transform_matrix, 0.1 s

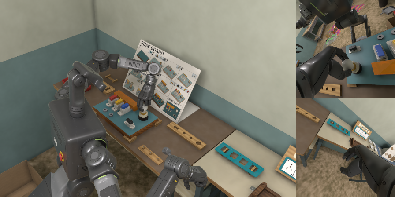R 361 -416 172, 0 0 -100, 100 0 0, 28, tips 15 25 125, 24 68 125, 7 68 125, -10 41 66, -21 39 59. L 445 181 127, 1 0 -100, 82 57 1, 35, tips 16 -22 124, 24 -71 125, 6 -72 125, -10 -43 56, -22 -42 51. Base. Camera -204 -1044 1272, 38 69 -62, 88 -48 1
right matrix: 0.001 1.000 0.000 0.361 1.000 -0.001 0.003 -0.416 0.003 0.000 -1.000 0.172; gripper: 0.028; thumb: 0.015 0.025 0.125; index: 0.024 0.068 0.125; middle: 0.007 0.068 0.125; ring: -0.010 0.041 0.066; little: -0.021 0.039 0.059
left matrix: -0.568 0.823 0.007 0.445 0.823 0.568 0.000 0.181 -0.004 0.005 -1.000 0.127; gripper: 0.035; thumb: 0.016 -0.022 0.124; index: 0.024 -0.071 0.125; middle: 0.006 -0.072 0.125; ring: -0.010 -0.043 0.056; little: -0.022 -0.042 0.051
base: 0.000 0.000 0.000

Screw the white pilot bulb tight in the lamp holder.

right matrix: 0.001 1.000 0.000 0.361 1.000 -0.001 0.004 -0.416 0.004 0.000 -1.000 0.172; index: 0.024 0.068 0.126
left matrix: -0.376 0.927 -0.006 0.444 0.927 0.376 -0.004 0.179 -0.001 -0.007 -1.000 0.124; gripper: 0.020; thumb: 0.016 -0.050 0.116; index: 0.022 -0.058 0.122; middle: 0.006 -0.060 0.121; ring: -0.011 -0.042 0.056
